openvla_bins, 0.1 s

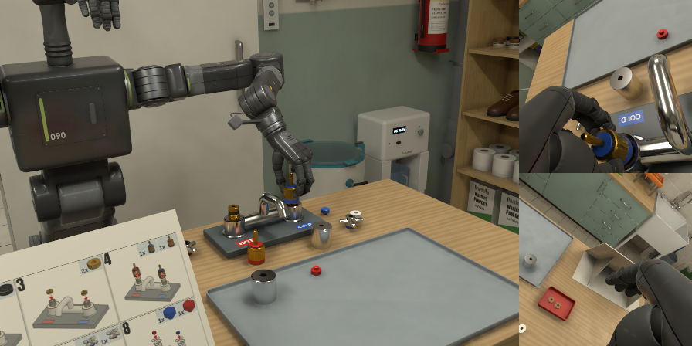R -279 -276 966, 3 94 34, 47 28 -84, 96, tips 15 -12 123, 21 106 124, 4 106 125, -13 107 122, -28 104 102. L 73 39 1238, 4 94 35, -76 -20 61, 26, tips 16 -28 124, 24 -69 125, 5 -68 125, -9 -40 59, -21 -40 54. Camera 1402, -4 -94 -34

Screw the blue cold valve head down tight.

128 128 128 128 128 128 255 128 128 128 128 128 128 128 128 128 128 128 128 128 128 128 128 128 128 129 157 139 29 128 128 128 128 128 128 128 128 128 128 128 128 128 128 128
